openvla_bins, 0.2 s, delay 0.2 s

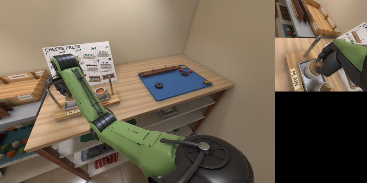R -374 12 553, 0 73 68, -89 -31 34, 14, tips 15 31 124, 24 59 125, 6 61 125, -10 43 56. Base. Head -38 41. Camera 1352, 0 -75 -66

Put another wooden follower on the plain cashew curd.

128 128 128 128 128 128 0 128 127 128 128 129 128 128 128 128 128 128 128 128 128 128 128 128
